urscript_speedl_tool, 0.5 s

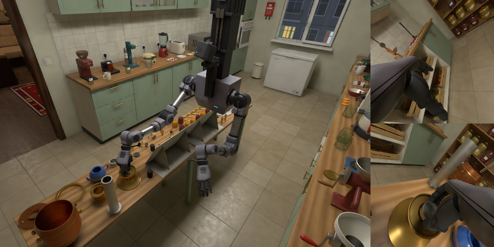R -351 1006 937, 0 100 0, -15 0 -99, 43, tips 15 17 124, 23 75 125, 5 76 125, -12 43 56, -28 40 51. L 137 979 780, 17 97 -19, 11 17 98, 96, tips 15 12 123, 26 -105 124, 5 -106 125, -16 -106 122, -40 -102 103. Base. Camera 1117, 2 55 83, 100 -4 0

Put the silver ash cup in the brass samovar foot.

speedl(in_tool([0.000, 0.000, 0.010, 0.00, 0.00, 0.00]), a=5) # right
rq_move(179) # right
set_thumb([0.000, 0.000, 0.000]) # right
set_index([0.000, 0.000, 0.000]) # right
set_middle([0.000, 0.000, 0.000]) # right
set_ring([0.000, 0.000, 0.000]) # right
set_little([0.000, 0.000, 0.000]) # right
speedl(in_tool([0.000, 0.000, 0.000, 0.00, 0.00, 0.00]), a=5) # left
rq_move(0) # left
set_thumb([0.000, 0.000, 0.000]) # left
set_index([0.000, 0.000, 0.000]) # left
set_middle([0.000, 0.000, 0.000]) # left
set_ring([0.000, 0.000, 0.000]) # left
set_little([0.000, 0.000, 0.000]) # left
set_base([0.000, 0.000, 0.000])
